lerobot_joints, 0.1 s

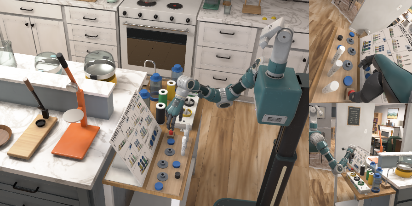R joints 27 20 -24 113 51 -93 -20, 479 -25 996, -1 1 -100, 46 89 0, 73, tips 15 2 124, 24 88 126, 6 92 125, -10 40 66, -21 39 60. Torso joints 790. Base. Camera 415 1377 2185, 10 -79 -60, -99 -14 2
{"j1.pos": 27.3, "j2.pos": 20.0, "j3.pos": -23.6, "j4.pos": 113.0, "j5.pos": 50.8, "j6.pos": -92.7, "j7.pos": -20.2, "grip.pos": 76, "thumb_x.pos": 15.3, "thumb_y.pos": 2.2, "thumb_z.pos": 124.3, "index_x.pos": 24.0, "index_y.pos": 87.9, "index_z.pos": 125.6, "middle_x.pos": 6.0, "middle_y.pos": 92.1, "middle_z.pos": 125.3, "ring_x.pos": -10.1, "ring_y.pos": 40.1, "ring_z.pos": 66.3, "little_x.pos": -21.4, "little_y.pos": 38.9, "little_z.pos": 59.6, "t1.pos": 790.0, "forward.pos": 0.0, "left.pos": 0.0, "turn_left.pos": 0.0}

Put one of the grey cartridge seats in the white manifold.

{"j1.pos": 27.0, "j2.pos": 15.5, "j3.pos": -29.1, "j4.pos": 108.3, "j5.pos": 44.6, "j6.pos": -87.6, "j7.pos": -20.1, "grip.pos": 53, "thumb_x.pos": 15.3, "thumb_y.pos": 15.5, "thumb_z.pos": 124.3, "index_x.pos": 23.9, "index_y.pos": 77.0, "index_z.pos": 125.6, "middle_x.pos": 6.0, "middle_y.pos": 80.0, "middle_z.pos": 125.3, "ring_x.pos": -10.5, "ring_y.pos": 40.3, "ring_z.pos": 66.1, "little_x.pos": -21.1, "little_y.pos": 38.9, "little_z.pos": 59.4, "t1.pos": 790.0, "forward.pos": 0.0, "left.pos": 0.0, "turn_left.pos": 0.0}
